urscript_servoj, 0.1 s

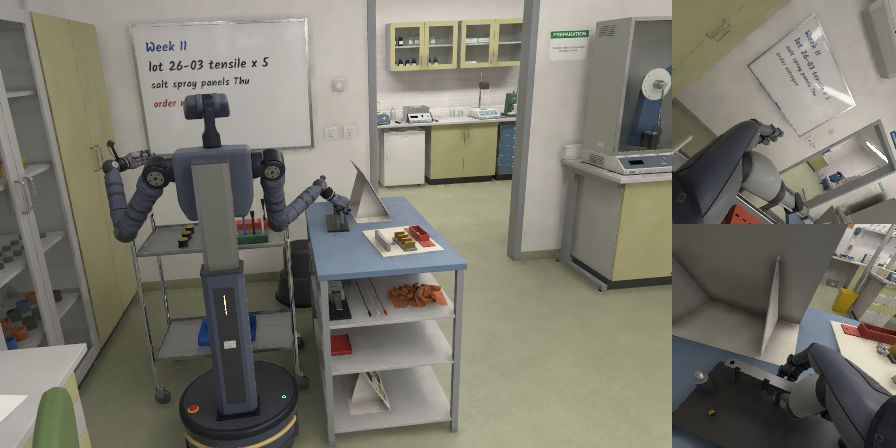R joints 25 0 46 97 -33 -71 54, 494 -579 911, 41 -7 -91, -12 -99 2, 10, tips 15 33 124, 24 59 125, 5 58 125, -10 43 56, -22 41 51. L joints 16 32 32 118 85 -66 67, 509 326 1280, 36 -93 8, -93 -35 4, 96, tips 15 12 123, 21 -106 124, 4 -106 125, -13 -107 122, -28 -104 102. Torso joints 769. Base. Camera -1978 -177 1661, 94 -14 -31, -16 -99 -4
servoj([0.4377, -0.0063, 0.7978, 1.6867, -0.5712, -1.2335, 0.9425]) # right
rq_move(228) # right
set_thumb([0.015, 0.033, 0.124]) # right
set_index([0.024, 0.059, 0.125]) # right
set_middle([0.005, 0.058, 0.125]) # right
set_ring([-0.010, 0.043, 0.056]) # right
set_little([-0.022, 0.041, 0.051]) # right
servoj([0.2756, 0.5510, 0.5646, 2.0555, 1.4768, -1.1509, 1.1726]) # left
rq_move(0) # left
set_thumb([0.015, 0.012, 0.123]) # left
set_index([0.021, -0.106, 0.124]) # left
set_middle([0.004, -0.106, 0.125]) # left
set_ring([-0.013, -0.107, 0.122]) # left
set_little([-0.028, -0.104, 0.102]) # left
set_torso([0.769])
set_base([0.000, 0.000, 0.0000])

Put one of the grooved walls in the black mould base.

servoj([0.4118, 0.0127, 0.7708, 1.6882, -0.5523, -1.2456, 0.9729]) # right
rq_move(255) # right
set_thumb([0.018, 0.058, 0.114]) # right
set_index([0.022, 0.048, 0.121]) # right
set_middle([0.005, 0.043, 0.117]) # right
set_ring([-0.011, 0.043, 0.056]) # right
set_little([-0.021, 0.041, 0.052]) # right
servoj([0.2747, 0.5517, 0.5684, 2.0550, 1.4801, -1.1523, 1.1720]) # left
